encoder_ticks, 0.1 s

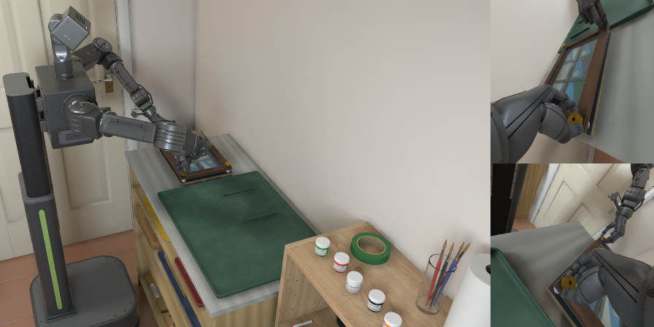R joints 93 47 -123 98 130 -44 -81, 442 -151 895, 0 -1 -100, -25 97 -1, 17, tips 11 24 104, 19 54 105, 5 53 104, -8 34 51, -17 33 46. L joints 94 56 -127 121 42 -32 49, 441 158 895, -2 2 -100, -75 66 2, 16, tips 13 -25 104, 20 -54 104, 6 -55 104, -8 -33 51, -17 -33 46. Torso joints 769. Base. Camera -142 -1773 2000, 40 75 -52, 90 -44 6
3104,2582,649,3167,3531,1549,1131,17,11,24,104,19,54,105,5,53,104,-8,34,51,-17,33,46,3121,2687,603,3429,2531,1688,2610,16,13,-25,104,20,-54,104,6,-55,104,-8,-33,51,-17,-33,46,769,0,0,2048

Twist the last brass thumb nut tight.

3120,2614,624,3222,3478,1655,1284,2,17,53,90,17,40,99,4,42,98,-8,34,50,-17,34,44,3217,2645,483,3379,2741,1849,2328,1,15,-52,92,17,-40,99,5,-40,98,-8,-33,49,-17,-33,45,768,0,0,2048
